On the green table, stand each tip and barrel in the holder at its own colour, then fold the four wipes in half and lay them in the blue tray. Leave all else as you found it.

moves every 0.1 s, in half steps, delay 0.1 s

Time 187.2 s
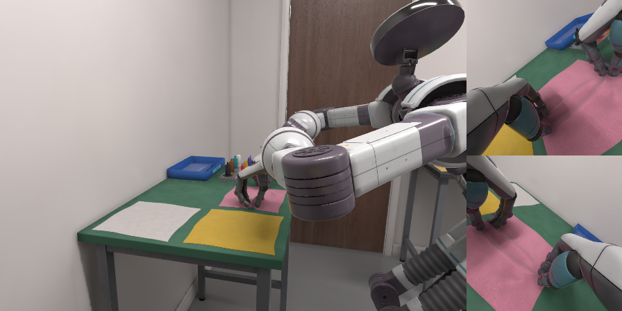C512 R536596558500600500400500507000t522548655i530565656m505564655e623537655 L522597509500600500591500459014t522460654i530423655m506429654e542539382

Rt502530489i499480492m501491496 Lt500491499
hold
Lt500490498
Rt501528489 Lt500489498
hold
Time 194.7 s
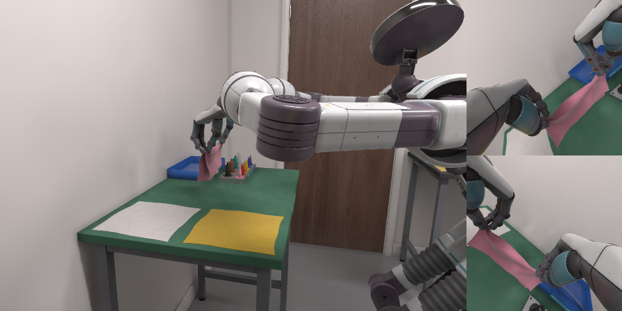C512 R492551574492600503401492507000t520556653i535559654m504562655e607518648 L481552525492600502591508459000t523447652i530428653m506433653e531517401

R438494523501500504500 L438494523
R440494523501500504500 L440494523503500503500
R446494521501500504500e477496484 L446494521504500505500
R451496520501500504500e479494485 L451494520
R459496515501500504500e479496485 L459494515501500504500
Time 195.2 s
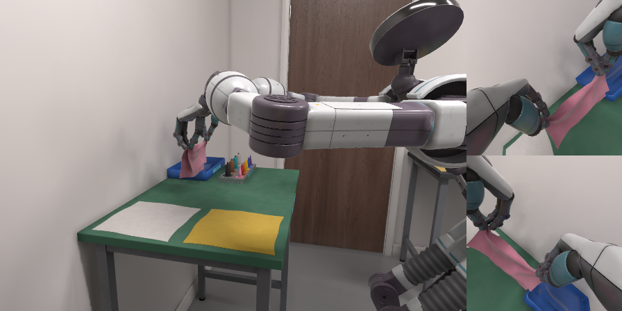C512 R476549581490599503401490507000t520556653i535559654m504562655e600518644 L464550531490599503591510459000t523447652i530428653m506433653e528517410

R464498514501500504500e485500490 L464496514
R470496512 L470496510501500504500
R476498511 L476498511
R481494507 L483496507
R489498505 L488498503
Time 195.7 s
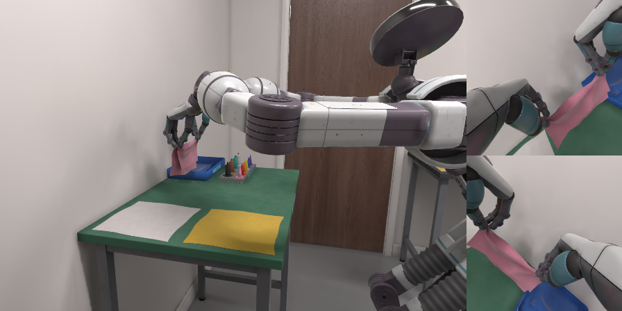C512 R465548585488599503401488507000t520556653i535559654m504562655e595518640 L453549536488599503590513459000t523447652i530428653m506433653e526517416

R494498502501500502500 L494500502
hold
hold
hold
hold
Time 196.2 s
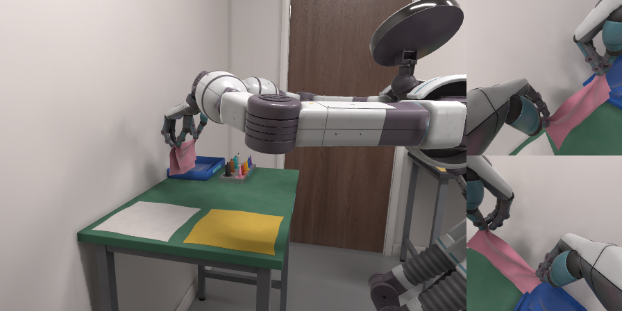C512 R463548586487599504401487507000t520556653i535559654m504562655e594518640 L452549536487599503590513459000t523447652i530428653m506433653e526517417

hold
hold
hold
hold
hold
